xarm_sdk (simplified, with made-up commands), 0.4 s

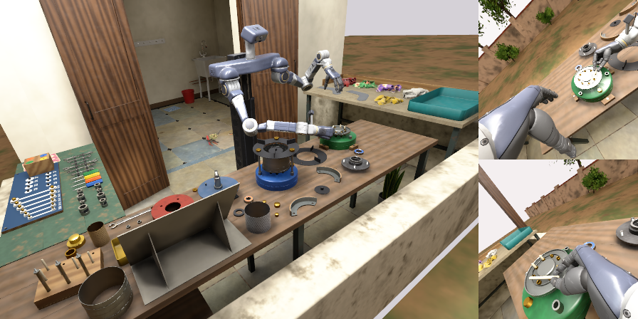R 549 204 102, -33 85 -42, 93 37 0, 0, tips 15 39 125, 16 55 126, 7 44 67, -10 41 60, -21 41 54. L 372 412 292, 0 0 -100, -100 9 0, 96, tips 15 12 123, 21 -106 124, 4 -106 125, -13 -107 122, -28 -104 102. Base. Camera 1550 -1107 782, -75 46 -47, 56 82 -9
right.set_servo_cartesian([549.3, 203.6, 101.6, -179.7, -65.4, 111.2])
right.set_gripper_position(0)
right.move_thumb(15.2, 38.7, 124.6)
right.move_index(16.2, 55.3, 126.3)
right.move_middle(6.7, 43.7, 66.8)
right.move_ring(-10.0, 40.6, 59.9)
right.move_little(-21.2, 40.5, 54.3)
left.set_servo_cartesian([371.8, 411.8, 291.9, 179.7, -0.2, -95.3])
left.set_gripper_position(850)
left.move_thumb(15.1, 12.0, 123.1)
left.move_index(21.1, -105.7, 124.2)
left.move_middle(4.0, -106.2, 125.3)
left.move_ring(-12.5, -106.9, 121.5)
left.move_little(-28.1, -104.4, 102.2)
base.move(0.0, 0.0, 0.0)

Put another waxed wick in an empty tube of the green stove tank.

right.set_servo_cartesian([549.8, 203.0, 115.8, -179.4, -65.2, 110.9])
right.set_gripper_position(1)
right.move_thumb(15.6, 46.5, 122.0)
right.move_index(17.1, 47.3, 124.3)
right.move_middle(6.6, 43.7, 66.3)
right.move_ring(-10.4, 41.0, 59.6)
right.move_little(-20.8, 40.5, 53.9)
left.set_servo_cartesian([371.9, 411.7, 291.9, 179.7, -0.2, -95.3])
